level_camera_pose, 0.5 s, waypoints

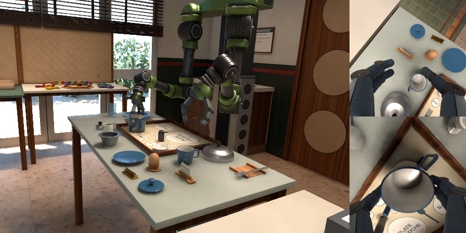R -197 370 1499, 0 100 1, 25 -1 97, 87, tips 0 -53 145, 12 51 147, -12 52 147. L 85 241 998, -21 90 -37, -87 0 50, 56, tips 0 37 145, 12 -36 146, -12 -36 146. Base. Camera 448, 1 23 97, 100 -5 0
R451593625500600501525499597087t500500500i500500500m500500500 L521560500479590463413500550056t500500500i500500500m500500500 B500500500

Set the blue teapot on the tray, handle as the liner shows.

R451594625500600500525499597091t500497500i500502500m500502500 L521560500479590463413500550057
